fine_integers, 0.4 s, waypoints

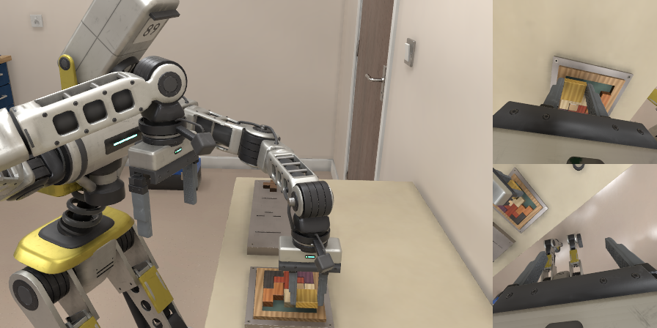R 370 -201 273, 0 0 -100, 0 -100 0, 110. L 546 -22 47, 0 0 -100, -92 -39 0, 40. Base. Camera 779 -732 620, -42 83 -37, 89 46 0
37036,-20069,27310,-31413,16,10,11000,54563,-2233,4701,-26165,17321,-33,4045,0,0,0

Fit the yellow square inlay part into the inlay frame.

37039,-20075,27294,-31413,14,9,11000,54407,-2199,4087,-26152,17324,-37,3238,-8,-4,0
